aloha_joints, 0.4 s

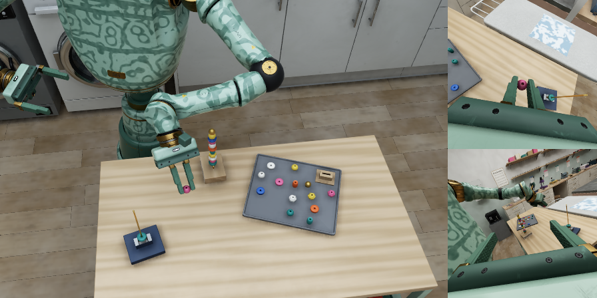R joints 24 55 -40 121 146 -49 124, 344 -82 317, 2 100 -7, 99 -3 -14, 110. L joints 59 54 -74 116 62 -114 -46, 493 330 216, 55 42 -72, 60 -80 1, 20. Torso joints 474. Base. Camera 1075 565 1204, -59 -14 -80, -23 97 0
[1.022, 0.946, -1.289, 2.031, 1.077, -1.989, -0.797, 0.18, 0.411, 0.954, -0.689, 2.103, 2.545, -0.862, 2.163, 1.00, 0.474, 0.000, 0.000, 0.000]

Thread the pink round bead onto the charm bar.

[1.123, 0.622, -1.270, 1.798, 1.235, -2.244, -0.657, 0.15, 0.411, 0.954, -0.689, 2.104, 2.545, -0.862, 2.162, 1.00, 0.474, 0.000, 0.000, 0.000]
